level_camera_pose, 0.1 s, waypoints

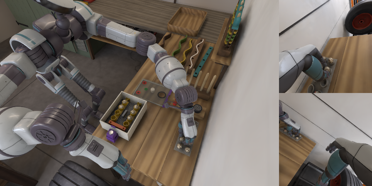R -116 597 171, -1 100 0, 90 1 -44, 119, tips 21 -14 152, 30 130 154, 6 130 155. L 220 842 364, -4 100 -1, -32 -1 95, 7, tips 21 -39 153, 23 -78 155, 9 -54 92. Base. Camera 880, -1 78 63, 100 2 0
R471649293499600500590501456119t500500500i500500500m500500500 L555710341496600499468499595007t500500500i500500500m500500500 B500500500

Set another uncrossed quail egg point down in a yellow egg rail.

R471649293500600500590500456119 L555701341497600499468500595000t501493499i501506499m500500492
